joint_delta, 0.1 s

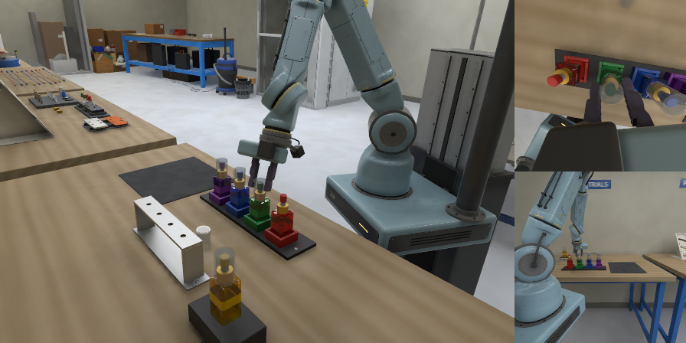R joints 28 25 53 134 -52 17 13, 443 137 112, 26 25 -93, 71 -70 1, 28. Torso joints 518. Base. Camera 637 818 448, -23 -89 -40, -97 24 2

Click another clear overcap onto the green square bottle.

R512501515497509511487490 B500500500
